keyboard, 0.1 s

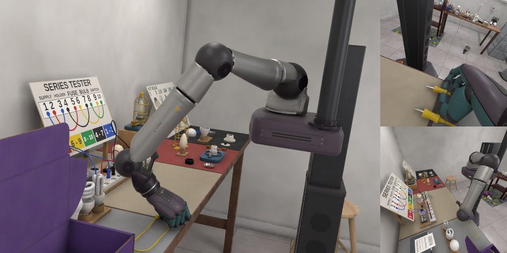R 2 510 1040, 12 93 34, 95 0 -32, 0, tips 18 35 105, 20 57 107, 6 43 65, -9 41 58, -21 41 53. Base. Camera 506, 2 21 98, 100 -9 0

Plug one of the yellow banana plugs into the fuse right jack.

> a4 r12 w7 e1 j1 thumb 0 -1 1 index 0 1 1 middle 0 1 -1 ring 0 1 -2
